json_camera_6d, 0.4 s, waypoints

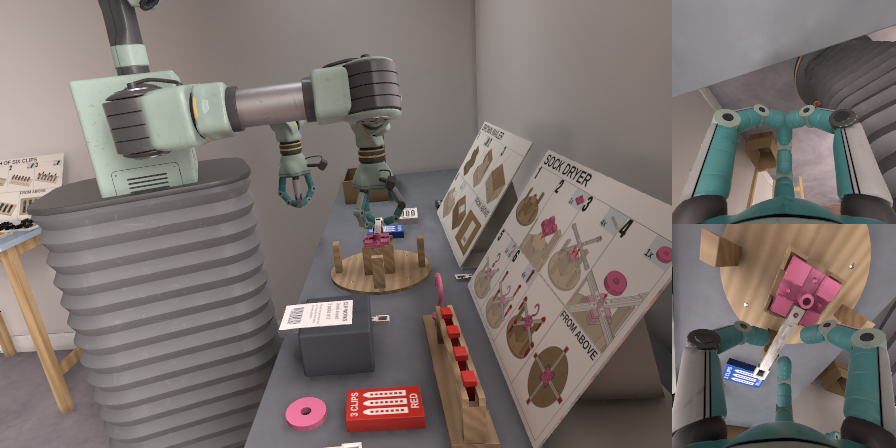R 95 1 1042, 9 95 29, -98 4 19, 37, tips 0 -25 133, 25 14 134, -22 13 133. L -101 -49 1241, 12 94 30, 13 29 -95, 0, tips 0 8 133, 7 -4 133, -7 -3 134. Base. Camera 431, -12 -94 -31
{"right": {"position": [0.095, 0.001, 1.042], "rotation": [-0.166, 0.298, -0.940, -0.982, 0.040, 0.186], "gripper": 0.037, "thumb": [0.000, -0.025, 0.133], "index": [0.025, 0.014, 0.134], "middle": [-0.022, 0.013, 0.133]}, "left": {"position": [-0.101, -0.049, 1.241], "rotation": [0.983, -0.158, 0.088, 0.131, 0.287, -0.949], "gripper": 0.000, "thumb": [0.000, 0.008, 0.133], "index": [0.007, -0.004, 0.133], "middle": [-0.007, -0.003, 0.134]}, "base": [0.000, 0.000, 0.000]}

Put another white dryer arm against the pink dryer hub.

{"right": {"position": [0.139, -0.018, 0.971], "rotation": [-0.601, 0.232, -0.764, -0.798, -0.116, 0.592], "gripper": 0.074, "thumb": [0.000, -0.044, 0.147], "index": [0.039, 0.022, 0.146], "middle": [-0.038, 0.022, 0.146]}, "left": {"position": [-0.102, -0.049, 1.241], "rotation": [0.984, -0.158, 0.088, 0.131, 0.288, -0.949], "gripper": 0.000, "thumb": [0.000, 0.005, 0.131], "index": [0.002, -0.001, 0.130], "middle": [-0.002, -0.002, 0.131]}, "base": [0.000, 0.000, 0.000]}
